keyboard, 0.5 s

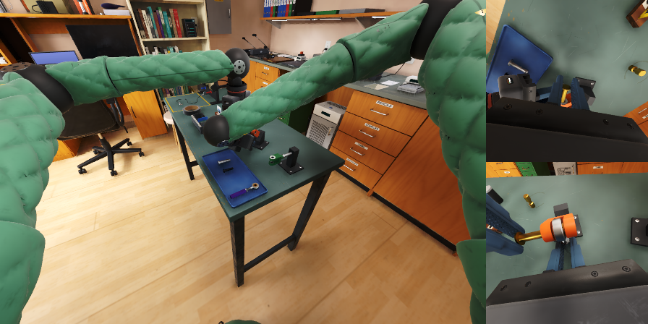R 28 357 548, 46 60 65, 81 0 -58, 14. L -21 304 587, 1 100 0, 58 -1 81, 17. Camera 403, 0 64 77, 100 0 0

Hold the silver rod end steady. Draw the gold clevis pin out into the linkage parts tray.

R> x14 L> a24 w17 x16
